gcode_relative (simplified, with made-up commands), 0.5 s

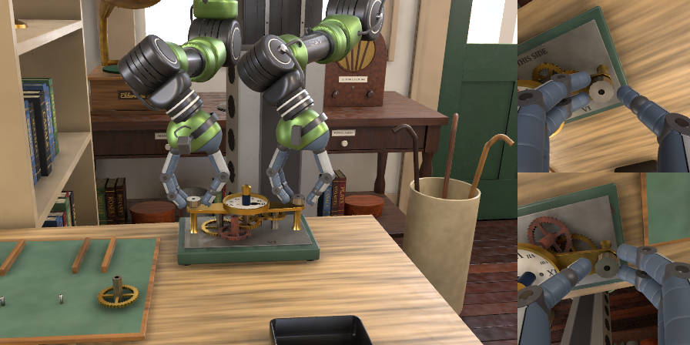R 402 -354 96, 0 -1 -100, -35 -94 1, 25, tips 0 -21 145, 12 22 147, -12 21 146. L 444 -176 96, 0 -1 -100, 66 75 -1, 27, tips 0 22 145, 12 -22 147, -12 -21 147. Base. Camera 1265 -559 441, -89 33 -32, 34 94 2

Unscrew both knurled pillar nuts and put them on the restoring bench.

T1 G91 G1 X-0.5 Y-1.7 Z0.2 A0.5 B0.2 C-59.0 S15.5
T1 M100 (thumb) 0.0 4.1 0.0
T1 M100 (index) 0.0 -6.1 0.0
T1 M100 (middle) 0.0 -5.0 -0.5
T2 G91 G1 X-0.9 Y-2.4 Z0.5 A0.0 B0.1 C-59.3 S16.7
T2 M100 (thumb) 0.0 -4.9 -0.1
T2 M100 (index) 0.0 5.2 0.1
T2 M100 (middle) 0.0 5.1 0.1
